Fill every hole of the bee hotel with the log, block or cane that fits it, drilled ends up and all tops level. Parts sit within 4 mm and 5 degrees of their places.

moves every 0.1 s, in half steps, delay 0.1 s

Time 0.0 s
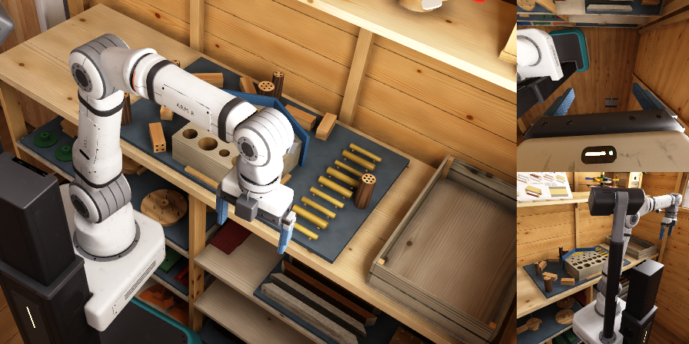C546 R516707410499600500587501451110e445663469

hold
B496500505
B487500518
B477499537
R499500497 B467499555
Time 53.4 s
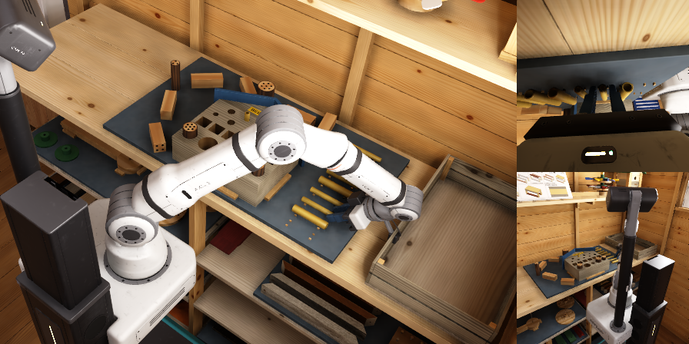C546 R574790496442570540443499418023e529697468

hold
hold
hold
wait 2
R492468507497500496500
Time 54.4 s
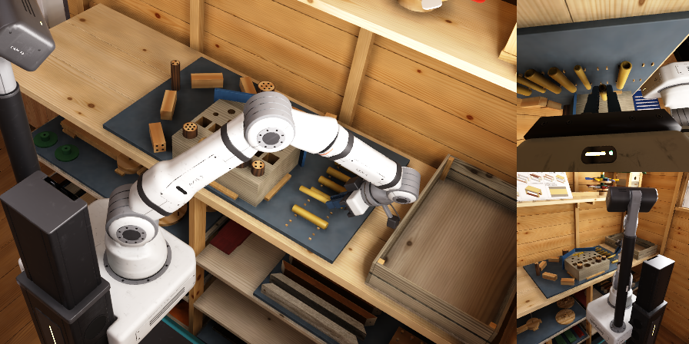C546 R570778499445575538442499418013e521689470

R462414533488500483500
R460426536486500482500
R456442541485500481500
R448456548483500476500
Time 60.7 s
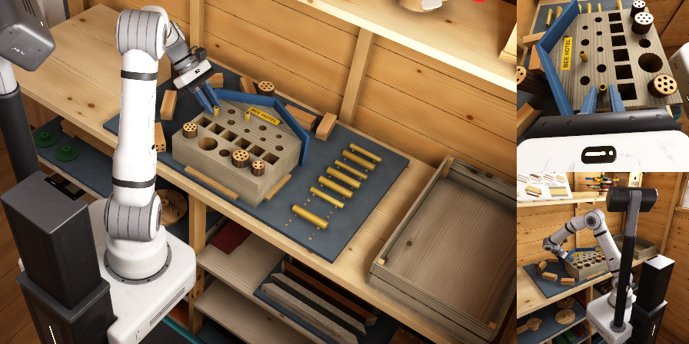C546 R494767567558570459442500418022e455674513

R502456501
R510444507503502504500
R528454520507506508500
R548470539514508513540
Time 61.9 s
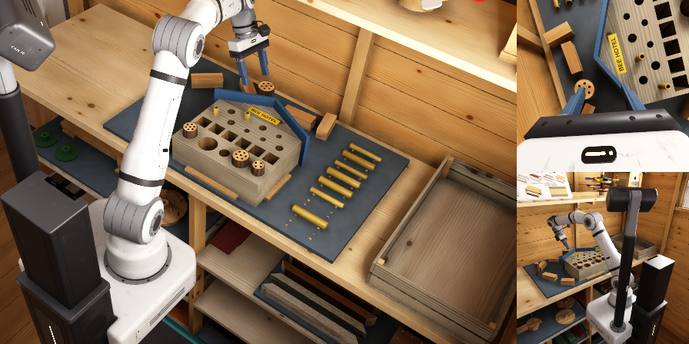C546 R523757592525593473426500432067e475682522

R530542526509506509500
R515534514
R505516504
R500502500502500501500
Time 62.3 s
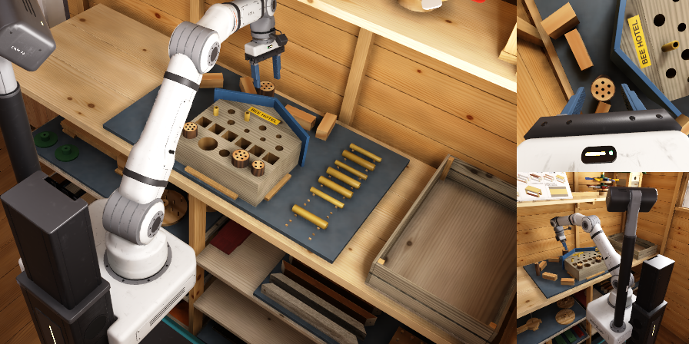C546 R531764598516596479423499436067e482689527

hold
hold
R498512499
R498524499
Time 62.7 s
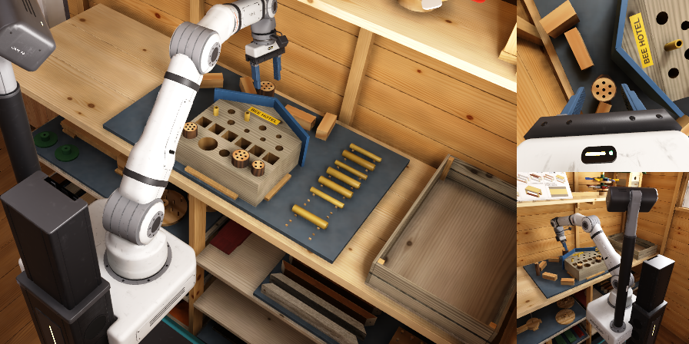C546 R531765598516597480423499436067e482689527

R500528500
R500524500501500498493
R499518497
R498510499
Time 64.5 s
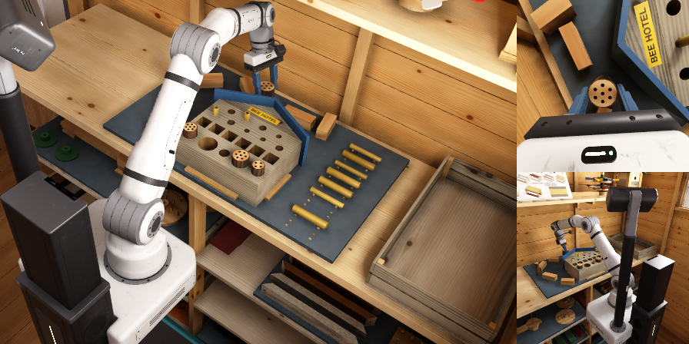C546 R531772598517597480423500436051e482690528

R477434502504500497500
R454452508510500494500
R429466514515500487500
R409472513518500486500
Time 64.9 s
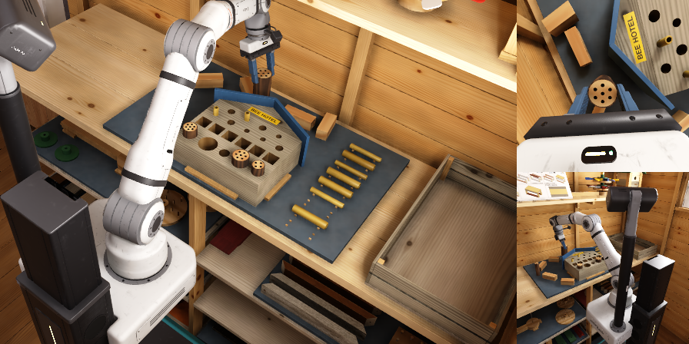C546 R526760599519597483423504436051e478685524

R397474510519500489500
R396476507517500488500
R396474498513500491500
R398474490512500493500
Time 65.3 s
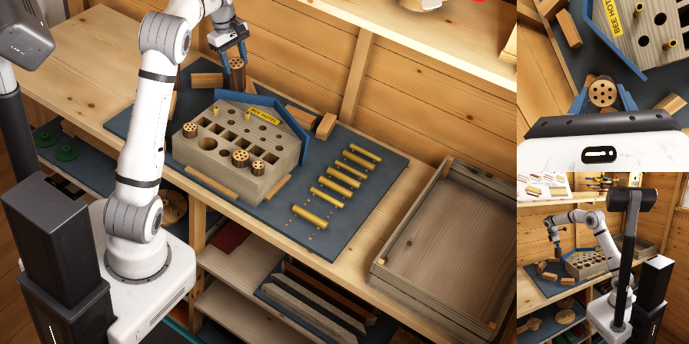C546 R505754601529596496425520438051e465676515

R401472479509500495500
R407472463505500498500
R421470443503500499500
R438468425
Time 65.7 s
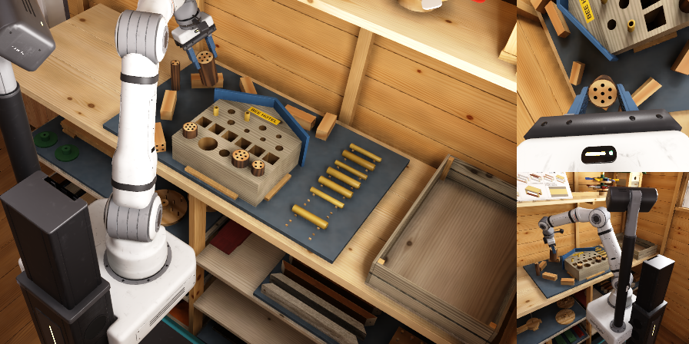C546 R483748597533594503426528439051e456670504

R464468409497500501500
R487472400496500503500
R509476395493500505500
R525478394490502506500
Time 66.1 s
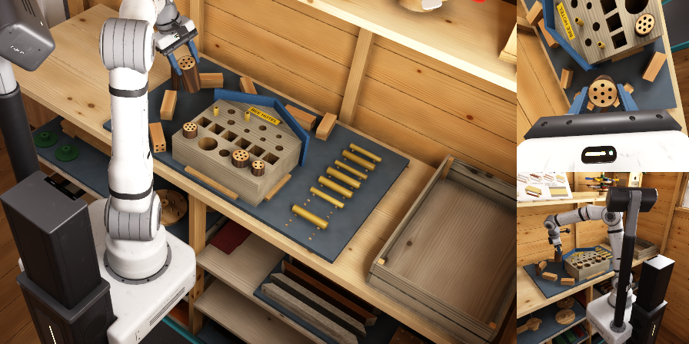C546 R474742578533594503426528439051e453663485

R536482395487502509500
R542484396484500510500
R547490398480500513500
R549498404480500515500
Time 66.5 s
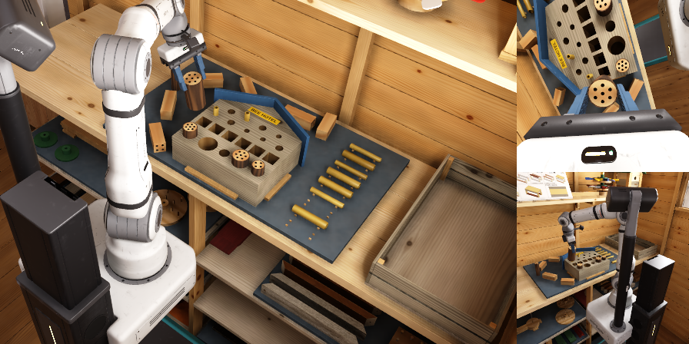C546 R479738558527596496424519438051e453661468

R548508416480500513500
R540520433482500509500
R523536462488500505500
R508548488
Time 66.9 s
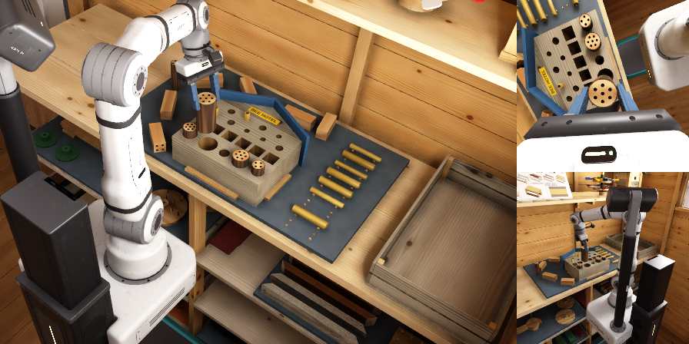C546 R490740537518597482423502436051e451661461

R503532499
hold
R501500498
hold
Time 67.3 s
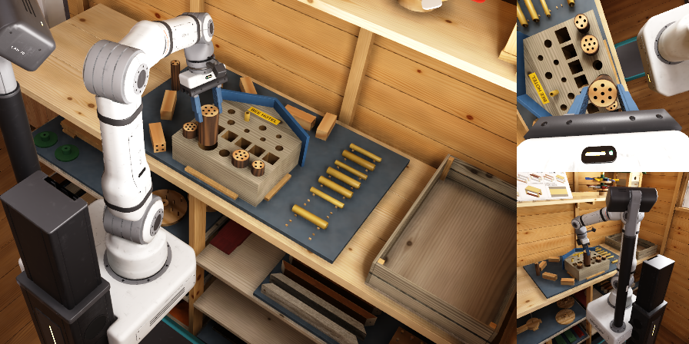C546 R491746536517596480423500436051e452661463

R500500500
R500508500
R500518500
R500520500
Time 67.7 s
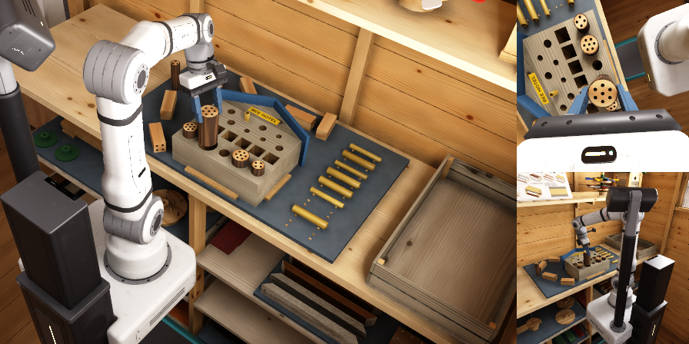C546 R491747536517596480423500436051e452661463

R500516500
R500508500
R500502500
hold
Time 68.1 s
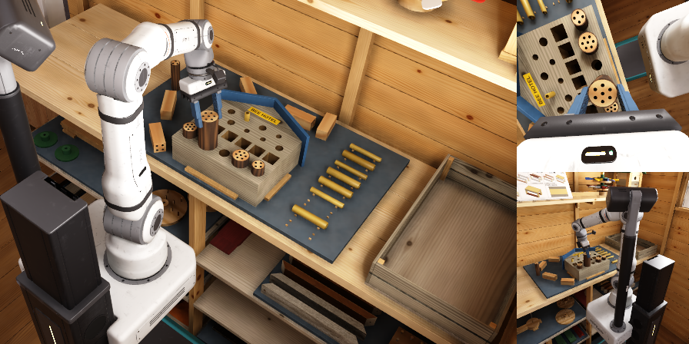C546 R491751536517596480423500436051e452661465

hold
R500524500
R500552500
R499568502
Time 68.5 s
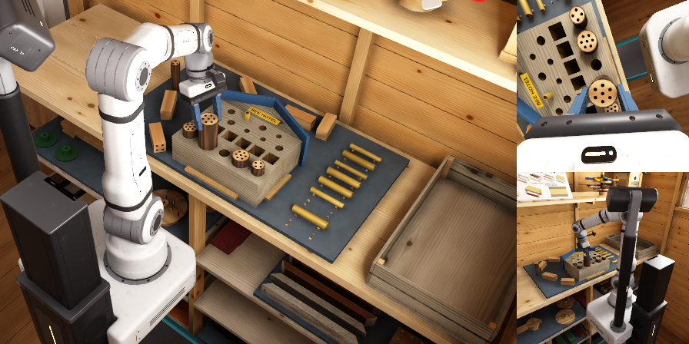C546 R491755535517597480423500436051e452661465

R499566502
R500552500
R501532498
R500514500
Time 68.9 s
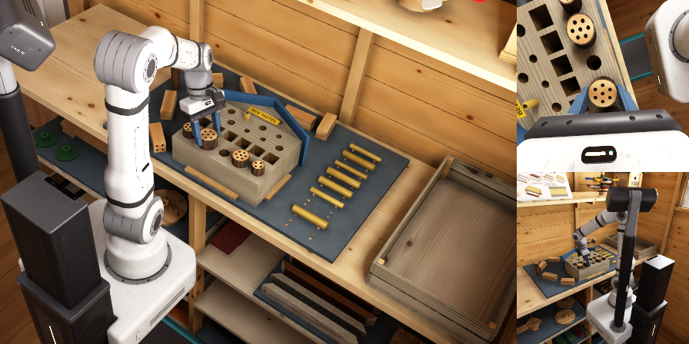C546 R491767536517596480423500436051e455662472

R498504499
hold
hold
R500500500500500500500
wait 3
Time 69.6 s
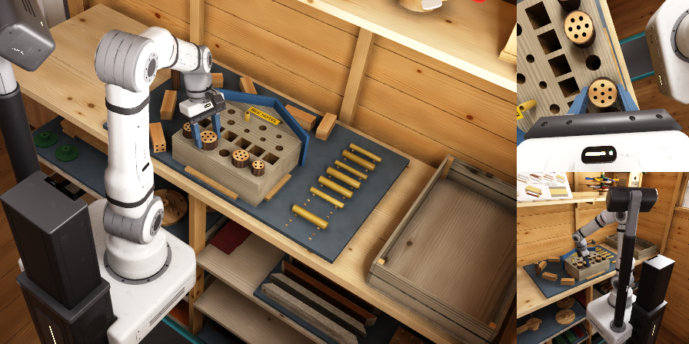C546 R491769535517596480423500436051e455662472

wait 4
R500500500500500500510
R500500500500500500508
hold
hold
R500492500
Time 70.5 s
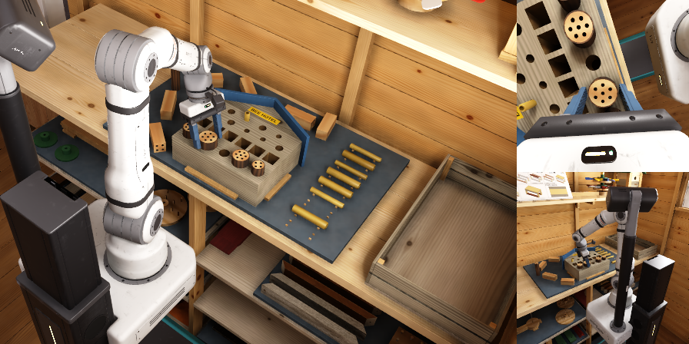C546 R491769536517596480423500436059e455662472

R500466500
R495444502502502501500
R479448512505506503500
R456464525507514504490
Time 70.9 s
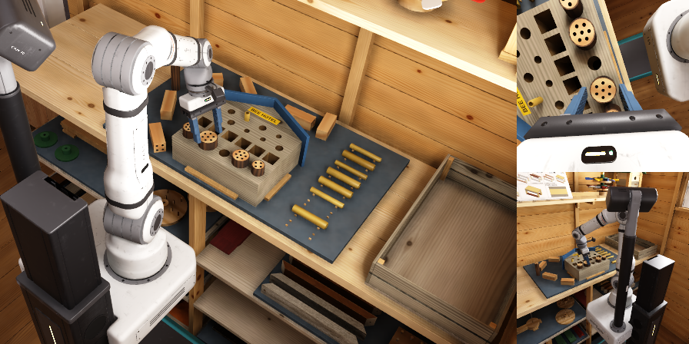C546 R491762536517597480423501437059e454661469

R433482541510522507500
R415494550515528510500
R410502552517530511500
R414512549515528510500
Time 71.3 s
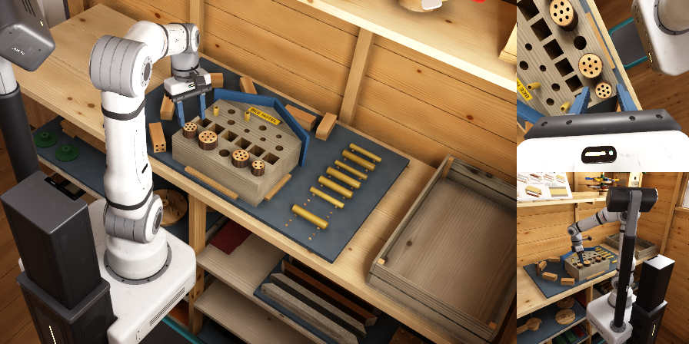C546 R477757544510599486414502449049e453661468

R431536542512522508500
R446560534511518505500
R453574528511516505500
R459578525508514506500
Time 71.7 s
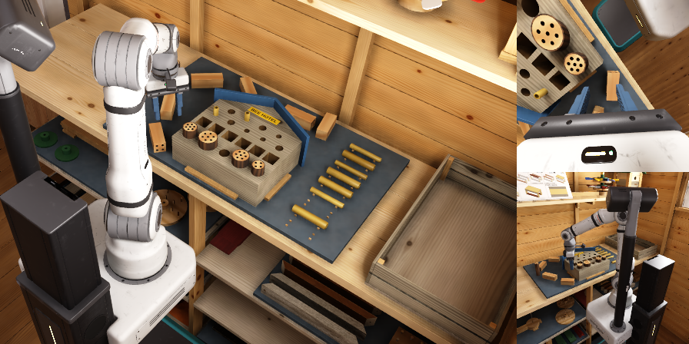C546 R461764553503600494406501465049e453662473

R469570518506510505500
R481554511505506503500
R492526503
hold
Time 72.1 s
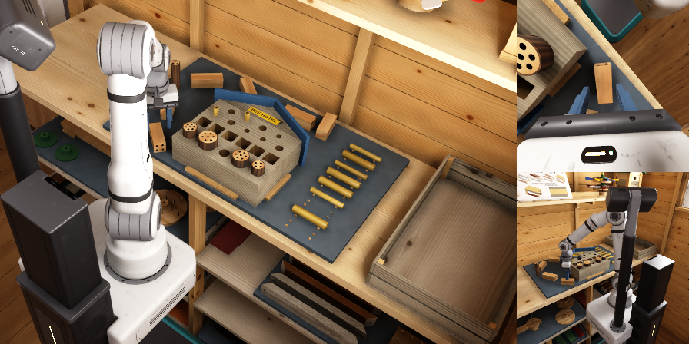C546 R454779557500600499404500473049e453663483

R500500500
hold
R500504500
R500520500
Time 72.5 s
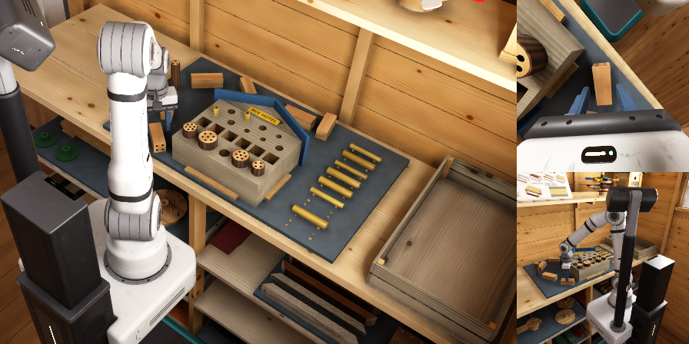C546 R454780557500600500404500473049e453663483

R500534500
R500540500
R500538500500500500493
R500528500
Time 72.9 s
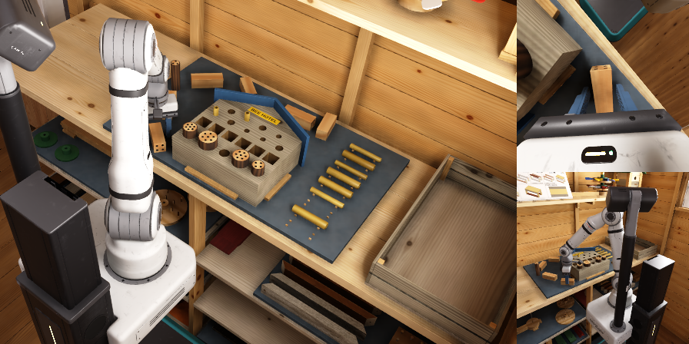C546 R454787557500600499404500473049e453664488

R500514500
R500506500
hold
hold
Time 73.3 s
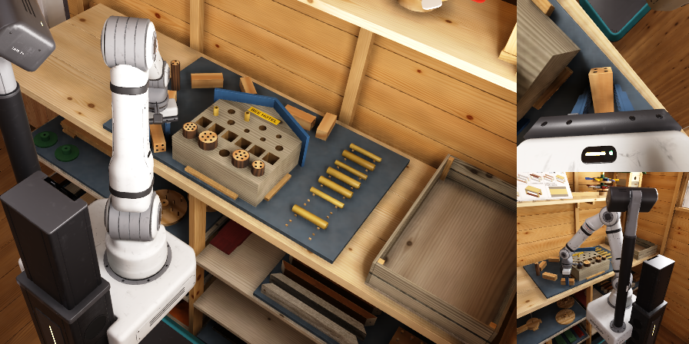C546 R454790557500600500404500473042e453665491

R500498500500500500460
R500498500500500500460
R500500500500500500466
hold
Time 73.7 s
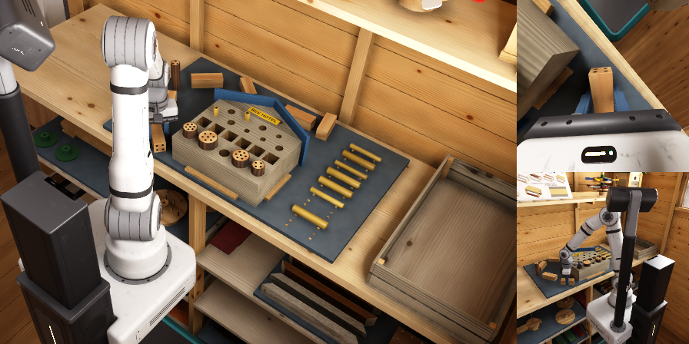C546 R454791557500600499404500473033e453665491

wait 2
R496478509500496500500
R488458521500490500500
R477466538500480500500
R467484553500472500500
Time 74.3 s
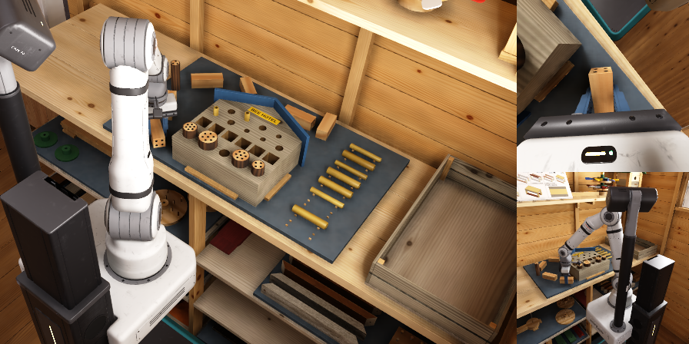C546 R453786559500600499405500469033e452664490

R463496562500470500500
R463500562500468500500
R465504558500470500500
R467510553502474501500
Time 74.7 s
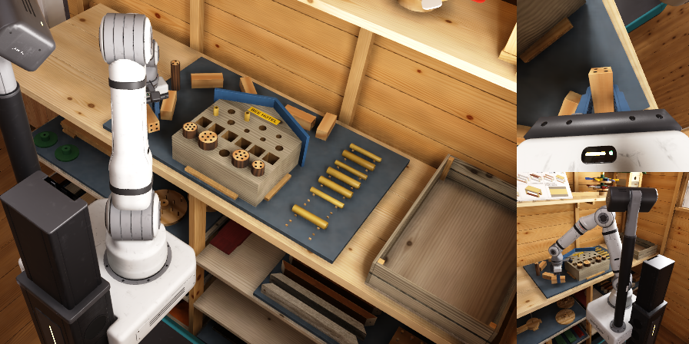C546 R445784571501600499414500449033e450667499

R477522538502480501500
R487532522502488501500
R493526510
R498512504500498500500
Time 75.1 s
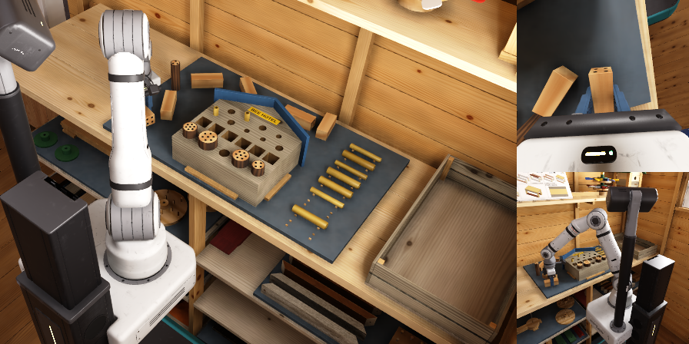C546 R440789580500600500423500436033e448671508

R501504498
hold
hold
R501500498500500500516
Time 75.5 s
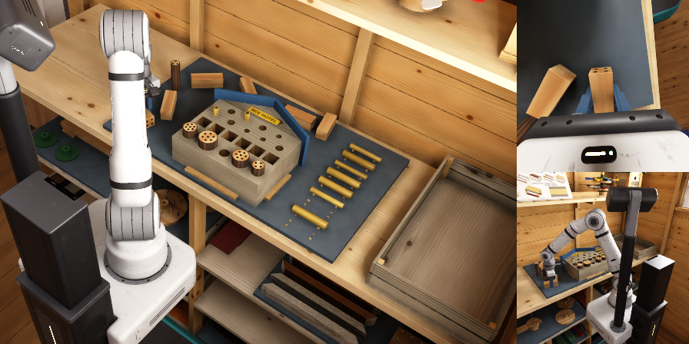C546 R440791580500600500423500436033e448672509

hold
R500500500
hold
hold
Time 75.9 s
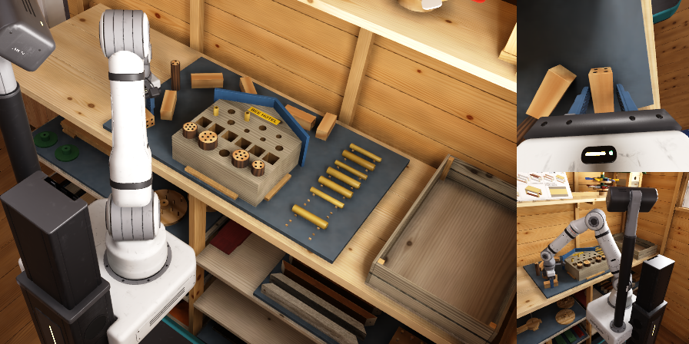C546 R440791580500600500423500436049e448672509

hold
R500482500
R500452500
R501440498503500504500
R503450495509500509500
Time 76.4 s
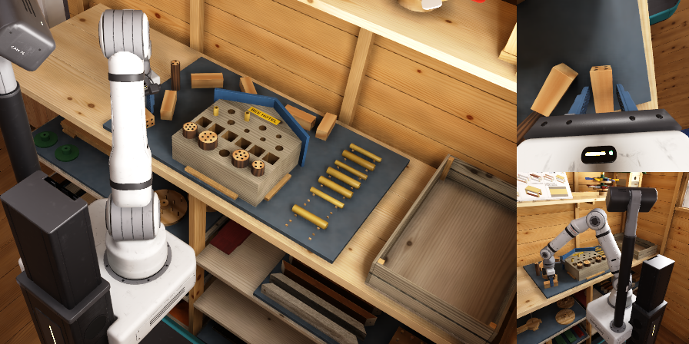C546 R440788581500600499423500436049e448670506

R505468494515502514500
R507482490523500518500
R507490490525500521500
R507494490525500521500
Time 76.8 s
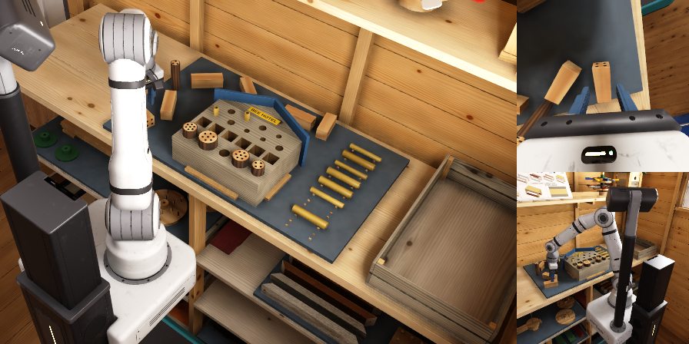C546 R441778579491599511423500436049e451666496

R509496491525500521500
R509496491523500520500
R509496491523500518500
R507498490521500517500
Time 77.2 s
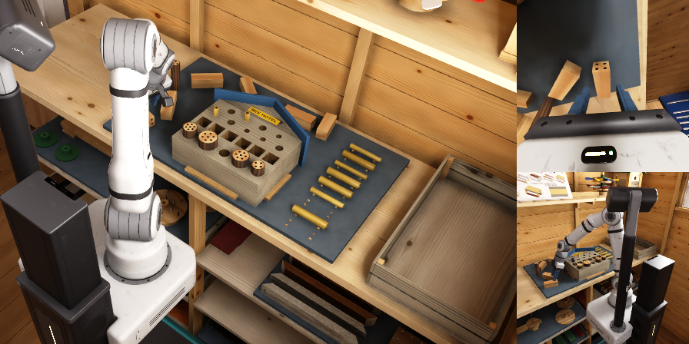C546 R443777577475592529423499436049e454664487

R506498492517500515500
R505500494516500512500
R504504495514500511500
R504510497509500509500
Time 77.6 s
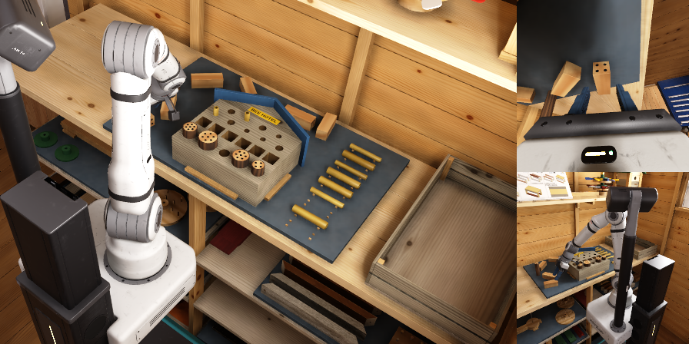C546 R444777575465584541423499436049e455663483

R503510499506500505500
hold
hold
hold
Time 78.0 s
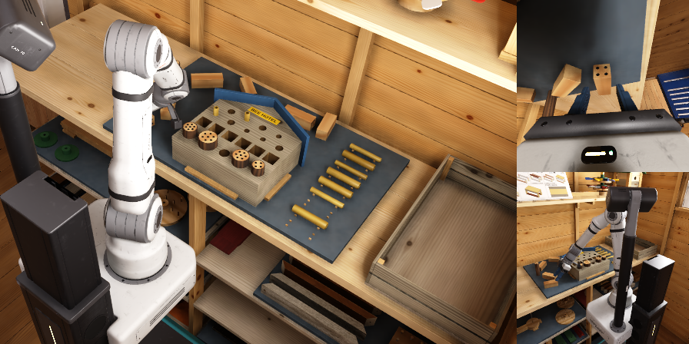C546 R445779575461580546423499436049e456663484

hold
R500518500
R498536499
R500544500
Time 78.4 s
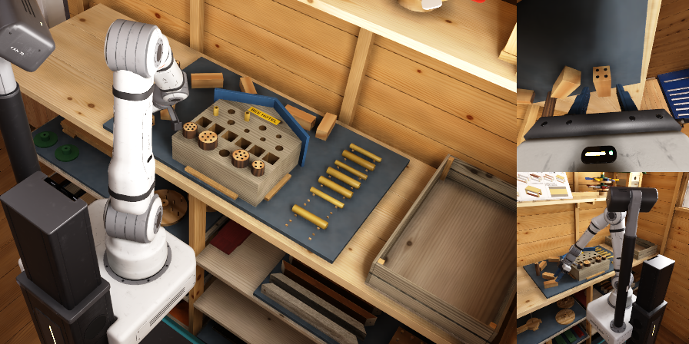C546 R445781575461580546423499436049e456664486

R501540498500500500493
R501528498
R500516500
hold
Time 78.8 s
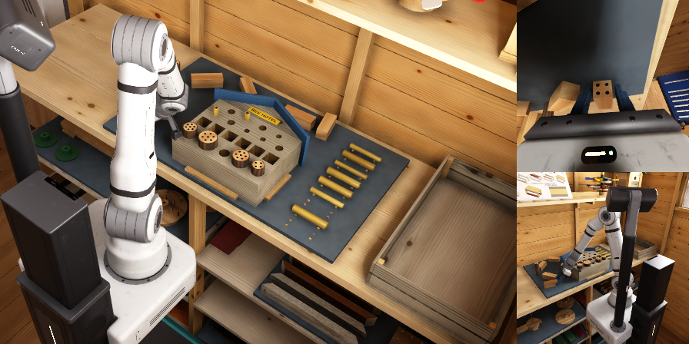C546 R445789575461580546423499436042e458666493

R500502500
R500500500500500500460
R500500500500500500460
R500498500500500500466
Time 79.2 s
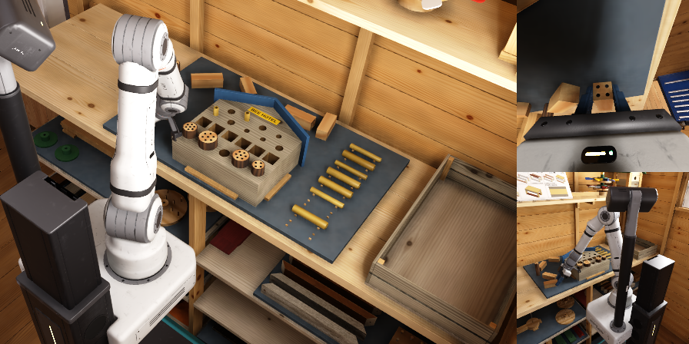C546 R445789575461580546423499436033e458666494

hold
hold
R500500500
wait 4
R504478497497498496500
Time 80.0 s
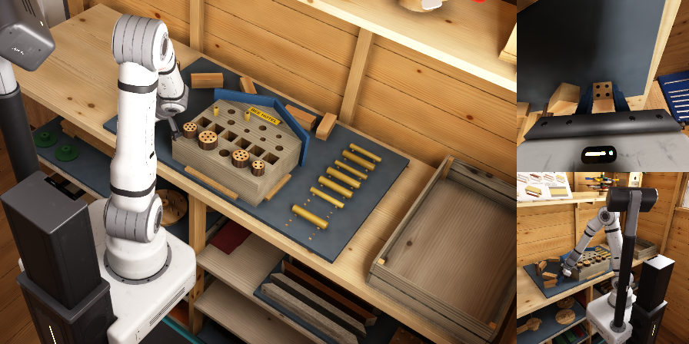C546 R445789575461580546423499436033e458666494

R511458492494498495500
R520452485493498492500
R530456484490498488500
R536456482486498484500
